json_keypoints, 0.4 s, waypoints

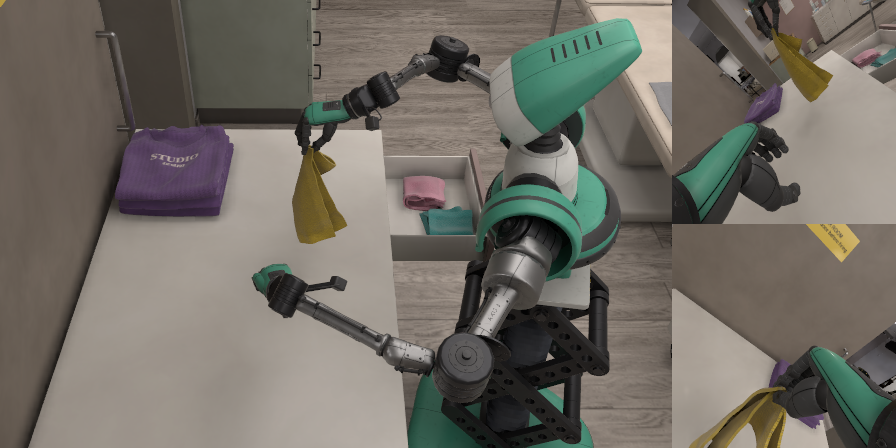R 545 -16 1124, 34 8 -94, 90 24 35, 0, tips 16 37 125, 22 52 126, 3 50 126, -12 46 122, -28 48 109. L 505 313 975, 11 -18 -98, -50 84 -21, 46, tips 15 -16 124, 21 -77 125, 4 -77 125, -13 -78 122, -27 -80 109. Base. Camera 134 1310 2139, 19 -72 -67, -97 -26 1
{"right": {"points": [504.6, -26.1, 1236.5, 536.3, -18.4, 1120.6, 554.4, -13.5, 1127.6], "thumb": [16.3, 37.4, 124.8], "index": [22.2, 51.6, 126.1], "middle": [2.8, 49.7, 126.4], "ring": [-12.3, 46.5, 121.9], "little": [-27.9, 48.5, 109.4]}, "left": {"points": [492.3, 334.9, 1092.5, 488.8, 341.1, 968.2, 522.1, 285.4, 982.2], "thumb": [15.0, -15.9, 123.9], "index": [20.6, -77.0, 125.2], "middle": [4.2, -77.3, 125.2], "ring": [-12.5, -77.6, 121.7], "little": [-27.3, -79.7, 108.9]}, "base": [0.0, 0.0, 0.000]}

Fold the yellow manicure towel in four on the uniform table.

{"right": {"points": [500.8, -7.9, 1245.7, 532.8, -0.2, 1129.8, 550.9, 4.7, 1136.9], "thumb": [21.1, 80.6, 100.5], "index": [18.0, 26.2, 113.5], "middle": [4.8, 36.0, 118.8], "little": [-27.8, 48.5, 109.4]}, "left": {"points": [492.3, 335.0, 1092.4, 488.9, 341.0, 968.1, 522.0, 285.4, 982.1], "thumb": [14.9, -16.1, 123.9], "index": [20.9, -77.6, 125.0], "middle": [4.2, -78.0, 125.1], "ring": [-12.5, -77.8, 121.7], "little": [-27.6, -79.8, 108.9]}, "base": [0.1, 0.0, 0.000]}
